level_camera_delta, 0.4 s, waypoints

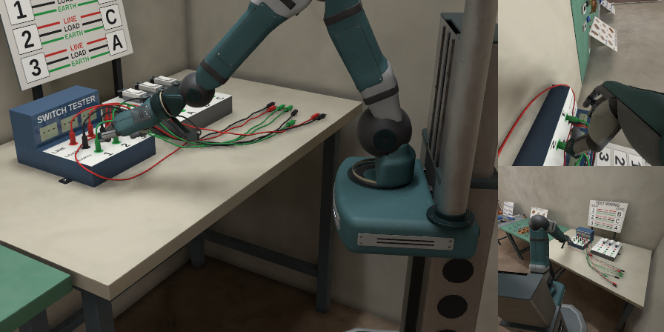R -302 570 1358, -49 64 59, -82 -10 -57, 30, tips 16 16 107, 16 78 108, 7 44 74. Base. Camera 667, 0 43 90, 100 1 0

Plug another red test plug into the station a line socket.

R536512507457531479501t500500500i499500500m500500500 B500500500
